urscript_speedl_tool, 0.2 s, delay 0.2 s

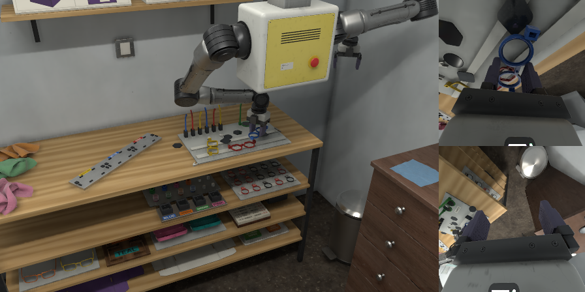R 608 653 1862, 0 100 0, 98 0 -18, 94. L 180 893 1644, -1 100 1, 81 1 -58, 41. Base. Camera 959, 0 51 86, 100 0 0

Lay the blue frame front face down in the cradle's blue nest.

speedl(in_tool([0.000, 0.000, 0.000, 0.00, 0.00, 0.00]), a=5) # right
rq_move(0) # right
speedl(in_tool([-0.205, -0.178, 0.004, 0.03, 0.00, -0.03]), a=5) # left
rq_move(157) # left
set_base([0.000, 0.000, 0.00])
